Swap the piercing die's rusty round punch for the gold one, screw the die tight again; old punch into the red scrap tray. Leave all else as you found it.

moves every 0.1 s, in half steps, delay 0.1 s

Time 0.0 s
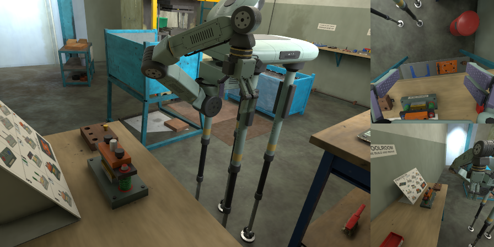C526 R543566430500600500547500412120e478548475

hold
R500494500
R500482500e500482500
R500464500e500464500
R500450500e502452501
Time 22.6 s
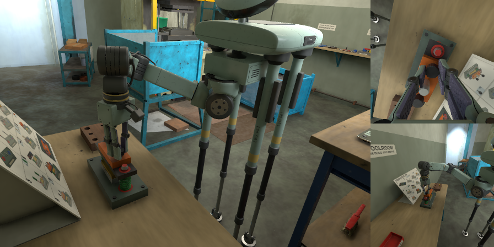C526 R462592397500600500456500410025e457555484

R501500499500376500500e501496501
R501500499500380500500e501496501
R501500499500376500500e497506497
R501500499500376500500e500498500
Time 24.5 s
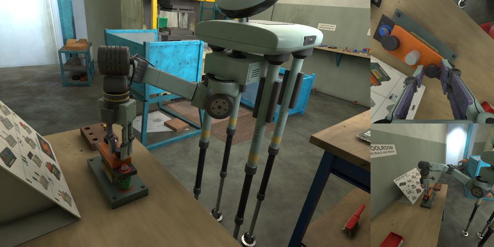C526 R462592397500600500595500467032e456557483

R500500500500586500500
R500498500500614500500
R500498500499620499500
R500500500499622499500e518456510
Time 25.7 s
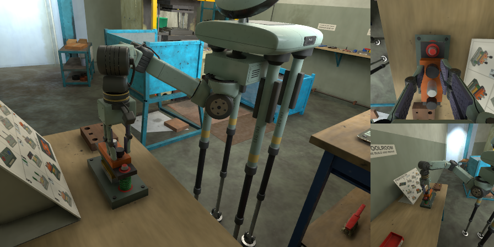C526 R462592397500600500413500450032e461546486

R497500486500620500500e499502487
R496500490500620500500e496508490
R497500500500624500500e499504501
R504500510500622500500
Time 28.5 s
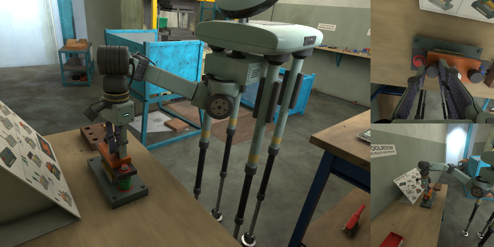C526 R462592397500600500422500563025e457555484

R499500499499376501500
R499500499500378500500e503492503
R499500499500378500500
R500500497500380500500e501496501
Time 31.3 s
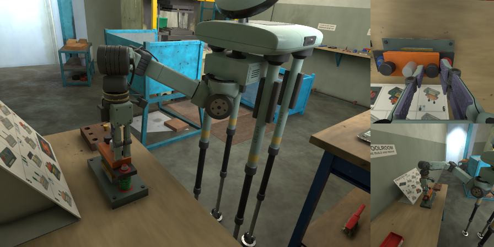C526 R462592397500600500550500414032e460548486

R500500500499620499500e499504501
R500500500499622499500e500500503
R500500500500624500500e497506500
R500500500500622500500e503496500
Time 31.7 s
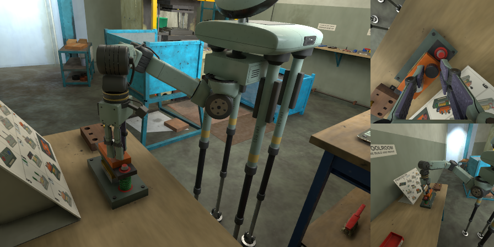C526 R462592397500600500465500406032e461546486

R500500500500624500500e499504499
R500500500500622500500e500500500
R499500493500622500500e497504491
R496500487500624500500e500496486
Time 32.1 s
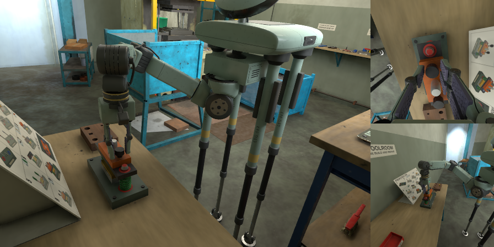C526 R462592397500600500405500467032e460547486

R494500489500622500500e499500490
R497500500500624500500e503496500
R504500510500622500500e501500510
R514500514500618500500e507486516
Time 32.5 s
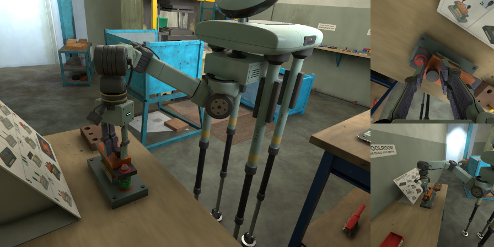C526 R461592396500600500415500553032e461546485

R517500509500620500500e504492510
R513500502500620500500e496510499
R503500497500622500500e496510496
R487500498500622500500e496508496
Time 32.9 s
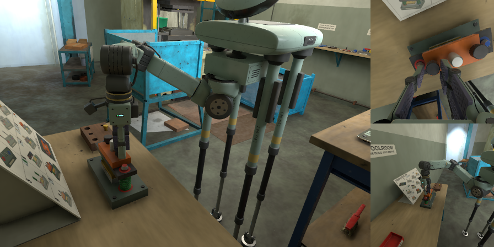C526 R464592397500600500485500599032e461546486

R486500500500622500500e503494500
R493500501500622500487e500498500
R499500501500592500500e499502499
R500500500500544500500
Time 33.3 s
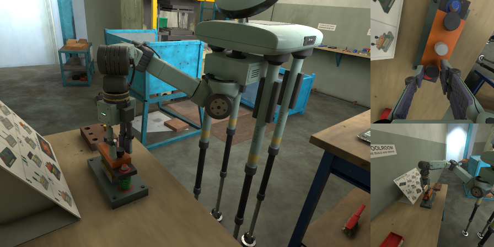C526 R462592397500600500567500575031e461546486

hold
hold
R500500500500500500493
R500500500500500500504
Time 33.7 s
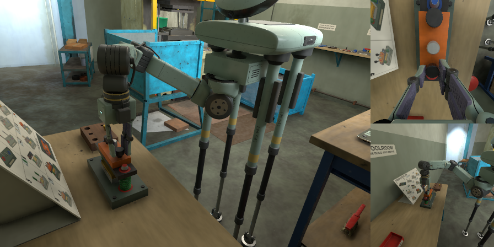C526 R462591397500600500580500560026e461546486

R500500500500470500500
R500500500500422500500
R500500500500388500500
R500500500500378500500e482544487
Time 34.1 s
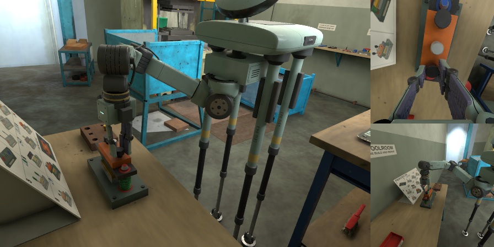C526 R462591397500600500563500578025e460549486

R500500500500378500500e486536489
R500500500500380500500e496510496
R500500500500376500500
R499500499500378500500e501498499
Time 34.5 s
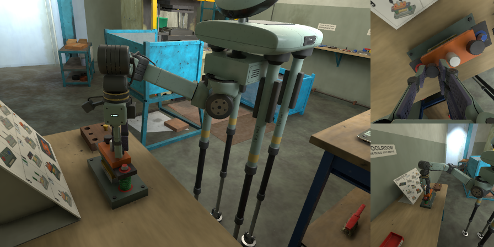C526 R462591397500600500480500598025e457555484

R499500499500378500500e501498499
R499500499500378500500e503492503
R499500499500378500500
R499500499500378500500e501498501
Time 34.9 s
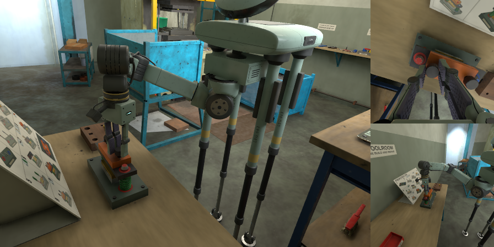C526 R462591397500600500411500546025e457555484

R499500499500380500500e501498501
R499500499500380500500e503492503
R500500497500378500500e499502501
R501500499500376500500e500500500
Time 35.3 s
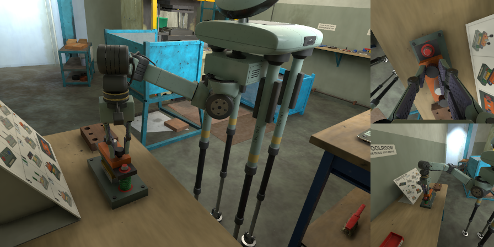C526 R462591397500600500408500462025e457555484

R501500499499378499500e500500500
R500500497499378499500e501498501
R501500499500376500500e500498500
R501500499500380500500e497506497
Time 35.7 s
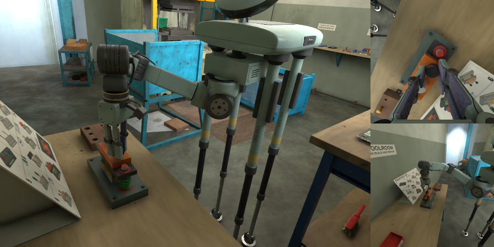C526 R462591397500600500473500404025e457555484

R501500499500378500500e500500500
R500500500500378500500e500502500
R500500500500378500500e501496501
R500500500500380500500e497506497
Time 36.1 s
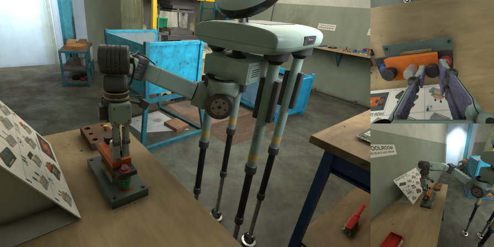C526 R462591397500600500557500418025e457555484

R500498500500410500500
R500494500500456500500
R500494500
hold
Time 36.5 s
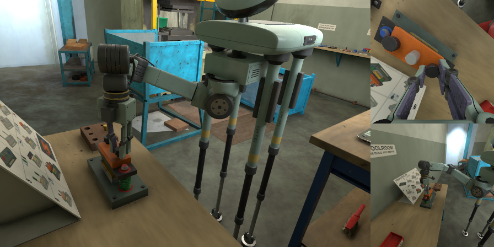C526 R462591397500600500594500467025e456557483

hold
hold
R500502500
R500506500500500500510
R500506500500500500507
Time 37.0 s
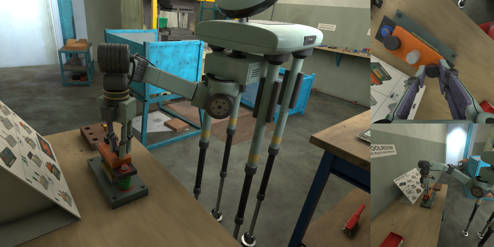C526 R462591397500600500594500467025e456557483

hold
hold
R500498500500508500500
R500484500500548500500
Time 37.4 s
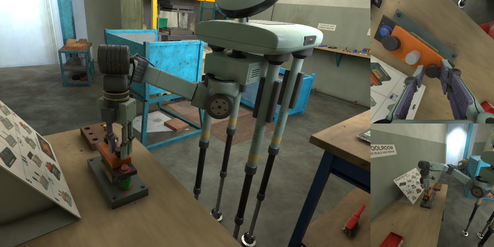C526 R462591397500600500594500467032e456557483

R500468500500590500500
R500464500500612500500e523444509
R497472503500618500500e525444511
R494484508500620500500e524450516
